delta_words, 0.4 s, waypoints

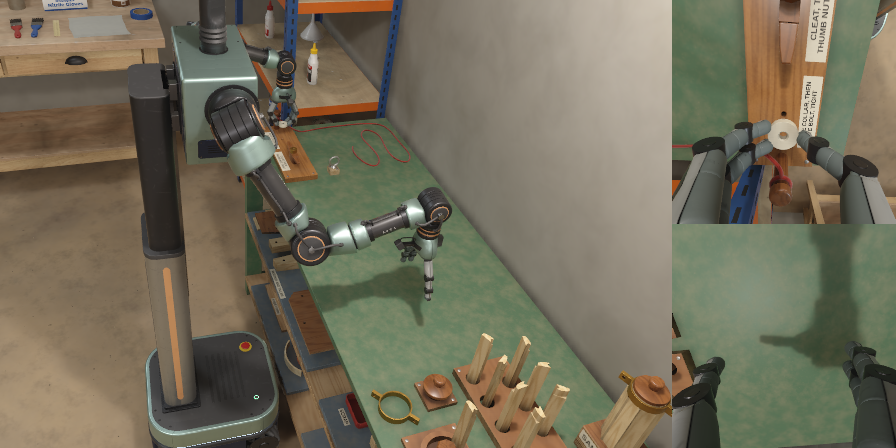R 319 1104 1185, 0 100 0, -28 0 96, 126, tips 0 -75 146, 12 74 147, -12 74 147. L -97 1151 2031, 0 100 0, -94 0 -33, 25, tips 0 22 145, 12 -22 146, -12 -19 146. Base. Camera 1246, 6 62 78, 100 -9 0

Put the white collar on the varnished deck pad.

R right 0t500500500i500500500m500500500 L right 1 down 34 near 3 close 15t500487495i500509497m500510497 B500500500
